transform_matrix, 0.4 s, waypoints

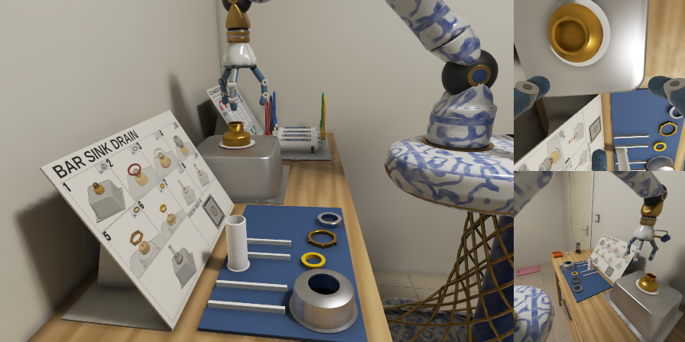R 616 -10 1067, 2 1 -100, -82 57 -1, 107, tips 0 -62 146, 53 31 147, -53 30 146. Base. Camera 433 873 1202, 15 -92 -35, -99 -15 -4
matrix: -0.567 -0.824 0.016 0.616 -0.824 0.567 0.007 -0.010 -0.014 -0.009 -1.000 1.067; gripper: 0.107; thumb: 0.000 -0.062 0.146; index: 0.053 0.031 0.147; middle: -0.053 0.030 0.146
base: 0.000 0.000 0.000

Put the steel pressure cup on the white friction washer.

matrix: -0.566 -0.825 0.008 0.566 -0.824 0.566 0.009 0.097 -0.012 -0.001 -1.000 1.063; gripper: 0.102; thumb: 0.000 -0.060 0.146; index: 0.050 0.029 0.147; middle: -0.050 0.029 0.146
